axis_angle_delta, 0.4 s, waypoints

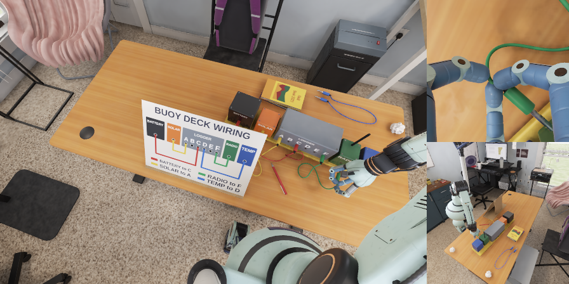R 320 -167 43, -25 26 -93, 97 2 -25, 6, tips 0 -18 132, 6 0 127, -8 0 128. Base. Head 17 66. Camera 26 228 817, 38 12 -92, 30 -96 0

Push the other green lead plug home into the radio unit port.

position: 1.3 0.2 -0.6; rotation: 0.59 0.36 0.72 0.3; gripper: 0.5; thumb: 0.0 0.1 0.0; index: -1.4 -0.1 -1.0; middle: 1.4 -0.1 -1.0
base: 0.0 0.0 0.0
